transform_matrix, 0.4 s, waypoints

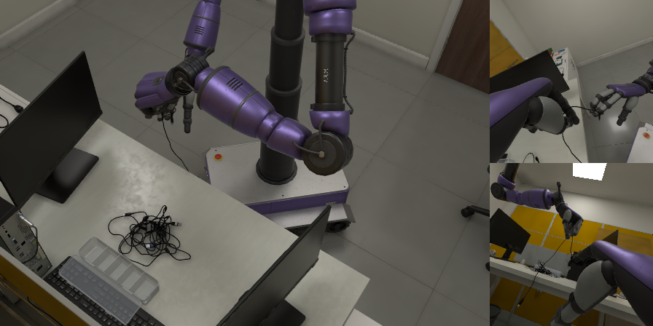R 466 77 770, 22 85 -49, 43 36 83, 168, tips 26 -18 216, 41 185 218, 11 183 219, -17 70 115, -37 68 105. L 495 225 994, -10 -18 -98, -88 48 0, 0, tips 13 -86 213, 33 -78 216, 12 -79 110, -18 -75 98, -39 -73 89. Camera 471 1529 2286, -12 -62 -78, -98 17 2
right matrix: -0.877 0.426 0.223 0.466 0.391 0.363 0.846 0.077 0.280 0.829 -0.485 0.770; gripper: 0.168; thumb: 0.026 -0.018 0.216; index: 0.041 0.185 0.218; middle: 0.011 0.183 0.219; ring: -0.017 0.070 0.115; little: -0.037 0.068 0.105
left matrix: -0.471 -0.876 -0.103 0.495 -0.857 0.482 -0.179 0.225 0.207 0.004 -0.978 0.994; gripper: 0.000; thumb: 0.013 -0.086 0.213; index: 0.033 -0.078 0.216; middle: 0.012 -0.079 0.110; ring: -0.018 -0.075 0.098; little: -0.039 -0.073 0.089

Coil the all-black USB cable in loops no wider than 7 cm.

right matrix: -0.794 0.599 0.104 0.379 0.350 0.310 0.884 0.102 0.497 0.738 -0.456 0.790; index: 0.044 0.190 0.216; middle: 0.009 0.186 0.218; ring: -0.018 0.070 0.115; little: -0.037 0.069 0.104
left matrix: -0.567 -0.816 -0.110 0.521 -0.780 0.575 -0.246 0.200 0.264 -0.053 -0.963 0.994; thumb: 0.028 -0.102 0.207; index: 0.034 -0.063 0.209; middle: 0.011 -0.078 0.110; ring: -0.017 -0.075 0.097; little: -0.038 -0.074 0.089
